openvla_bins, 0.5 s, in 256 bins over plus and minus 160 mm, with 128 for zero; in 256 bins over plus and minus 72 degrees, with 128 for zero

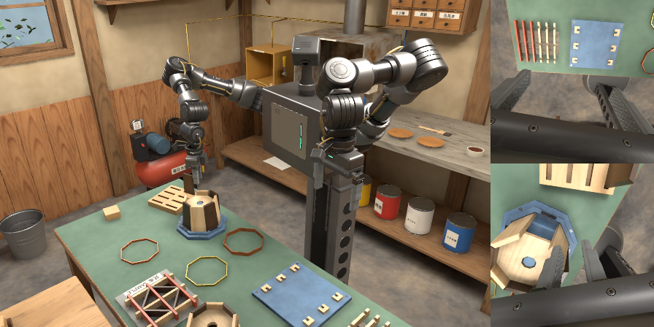R -191 61 1570, 3 86 51, 18 -50 84, 27. L 216 73 937, 3 89 45, -53 -37 76, 110. Base. Camera 920, -3 -89 -45

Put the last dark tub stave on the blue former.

90 98 195 124 153 142 62 128 128 128 128 128 128 255 128 128 128
